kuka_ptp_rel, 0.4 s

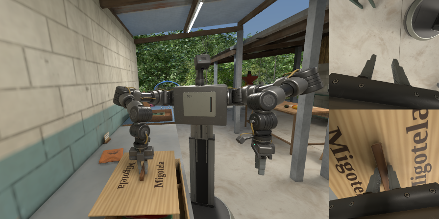R joints 102 26 -115 89 -71 11 137, 572 -234 166, -1 0 -100, -27 96 0, 18. L joints 111 36 -117 107 -72 12 69, 514 278 211, 0 0 -100, -100 -1 0, 38. Torso joints 774. Base. Camera 1193 90 602, -94 -30 -19, -29 95 -5

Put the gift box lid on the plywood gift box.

R: PTP_REL {A1 -1.96, A2 -3.51, A3 -1.08, A4 -0.62, A5 2.41, A6 -1.15, A7 2.96}
R: GRIP(0.0)
L: PTP_REL {A1 -0.13, A2 -0.16, A3 -0.02, A4 -0.04, A5 0.05, A6 -0.10, A7 0.12}
SET_torso({t1 1.2})
